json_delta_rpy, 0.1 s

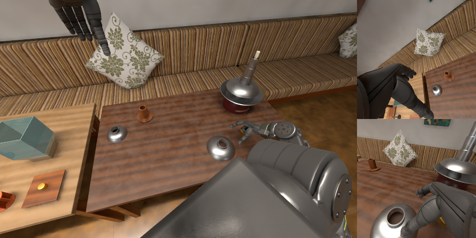R 250 -484 113, 27 48 -83, 88 -48 1, 77, tips 12 -6 105, 20 85 105, 5 84 105, -9 34 55, -18 33 50. L 470 -92 544, 0 0 -100, -100 0 0, 81, tips 13 10 103, 18 -89 104, 3 -90 105, -11 -90 102, -24 -88 86. Camera 114 -47 668, 52 -37 -77, -58 -81 0

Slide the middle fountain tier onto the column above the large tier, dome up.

{"right": {"position": {"x": 1.1, "y": 2.7, "z": -3.6}}}
